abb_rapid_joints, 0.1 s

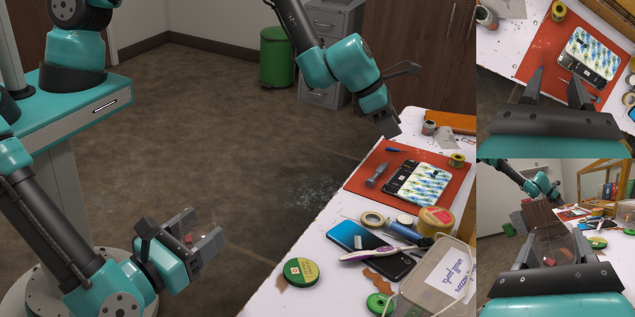R joints 18 65 68 80 87 41, 716 -199 852, 23 96 17, 97 -23 0, 56. L joints 8 57 83 -94 19 -88, 857 331 833, 57 14 -81, 31 -95 5, 45. Camera 1073 -654 1355, -45 71 -54, 84 54 0
T_ROB_R: MoveAbsJ [17.9,65.4,68.3,80.0,86.6,41.5], vmax, fine, tool0;
T_ROB_R: g_MoveTo 55.7;
T_ROB_L: MoveAbsJ [8.0,56.6,83.5,-94.1,19.3,-88.4], vmax, fine, tool0;
T_ROB_L: g_MoveTo 45.0;

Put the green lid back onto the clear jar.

T_ROB_R: g_MoveTo 45.8;
T_ROB_L: MoveAbsJ [3.1,55.8,84.1,-86.7,21.3,-77.6], vmax, fine, tool0;
T_ROB_L: g_MoveTo 56.0;
